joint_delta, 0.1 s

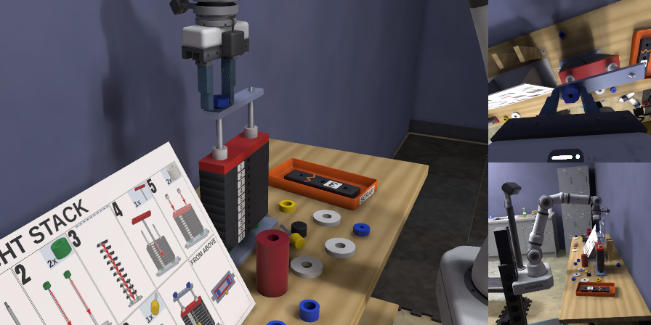R joints 3 14 86 0 79 -156, 566 -27 1133, 0 0 -100, -45 -89 0, 41. Torso joints 439. Camera 347 801 1378, 19 -90 -39, -98 -21 0

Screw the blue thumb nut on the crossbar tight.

R499501499499500531460
